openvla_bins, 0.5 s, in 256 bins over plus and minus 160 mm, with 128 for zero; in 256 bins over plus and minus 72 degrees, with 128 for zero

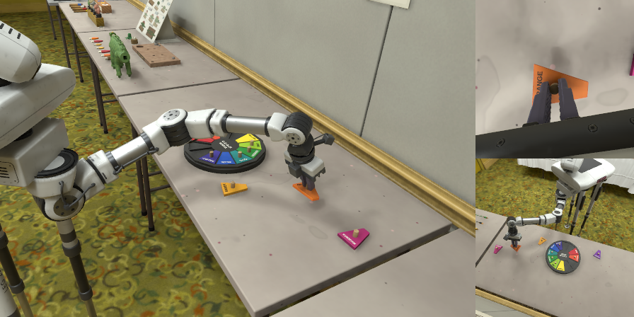R 207 75 1084, 26 67 69, 60 45 -66, 12. Base. Camera 715, 4 -85 -53

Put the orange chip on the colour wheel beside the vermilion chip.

75 78 199 128 135 132 1 128 128 128
